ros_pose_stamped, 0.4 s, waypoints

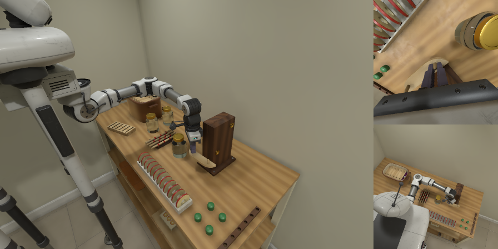R 543 -348 920, 0 0 -100, 57 82 0, 9. Base. Camera 73 -778 1456, 61 60 -53, 68 -73 -4
pose: {position: {x: 0.5426, y: -0.3480, z: 0.9200}, orientation: {x: 0.296, y: 0.955, z: 0.000, w: 0.001}}
gripper: {position: 0.0088}
base: {forward: 0.0000, left: 0.0000, turn_left: 0.000}

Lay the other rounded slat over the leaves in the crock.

pose: {position: {x: 0.5722, y: -0.2138, z: 1.0036}, orientation: {x: 0.269, y: 0.963, z: 0.000, w: 0.001}}
gripper: {position: 0.0000}
base: {forward: 0.0000, left: -0.0001, turn_left: 0.000}
